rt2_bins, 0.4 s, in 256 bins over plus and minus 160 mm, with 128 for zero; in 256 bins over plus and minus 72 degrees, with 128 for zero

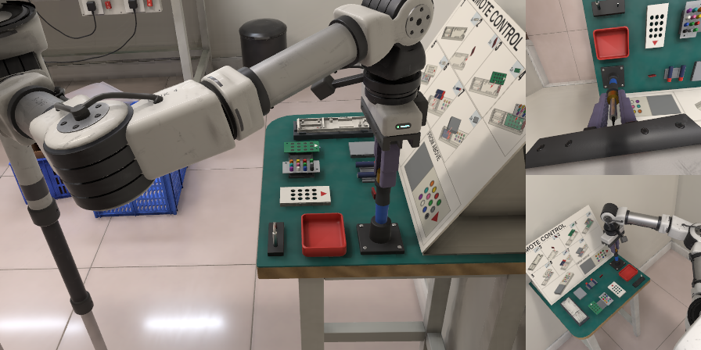R 782 -98 126, 0 0 -100, -14 99 0, 19. Base. Camera 669 -721 570, -7 81 -58, 100 4 -7

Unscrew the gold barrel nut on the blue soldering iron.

0 128 128 127 128 128 128 177 128 128 128
